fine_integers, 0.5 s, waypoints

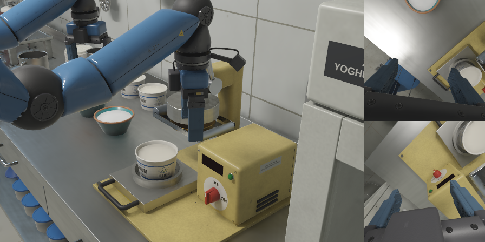R 683 -216 274, 0 0 -100, 52 86 0, 94. L 679 216 282, 3 0 -100, 58 -82 2, 94. Camera 193 -811 652, 55 71 -44, 79 -62 0
68303,-21582,27361,8428,30255,-3,9400,67923,21608,28207,29815,9479,400,9400

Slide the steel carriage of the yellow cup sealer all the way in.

68274,-21639,25518,8428,30255,-3,9400,67893,21584,26337,29815,9479,400,9400
